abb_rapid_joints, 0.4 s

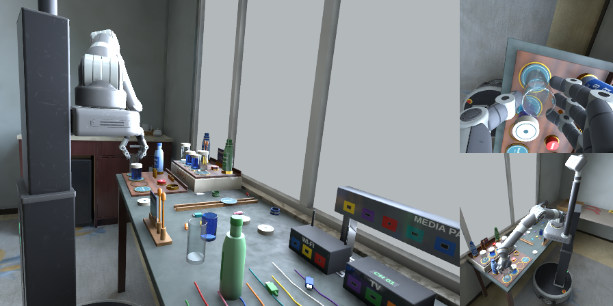R joints -74 59 -22 83 12 48 35, 389 544 131, 5 0 -100, 100 -6 5, 46, tips 0 -33 175, 30 29 177, 0 36 178, -30 28 177. Torso joints 878. Base. Camera -201 -937 421, 66 73 -15, 75 -66 8
MoveAbsJ [-74.4,59.1,-21.7,83.1,12.0,48.0,35.1], vmax, fine, tool0;
g_MoveTo 46.4;
Set_thumb [0.0,-33.4,175.4];
Set_index [30.3,28.9,176.9];
Set_middle [0.0,36.4,178.3];
Set_ring [-30.3,28.0,176.8];
Set_torso [877.9];
Set_base [0.0,0.0,0.0];

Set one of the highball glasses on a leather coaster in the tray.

MoveAbsJ [-74.4,59.2,-21.6,83.0,12.1,47.8,35.2], vmax, fine, tool0;
g_MoveTo 31.6;
Set_thumb [0.0,-25.4,174.4];
Set_index [30.3,28.3,177.0];
Set_middle [0.0,24.9,176.2];
Set_ring [-30.3,28.4,176.9];
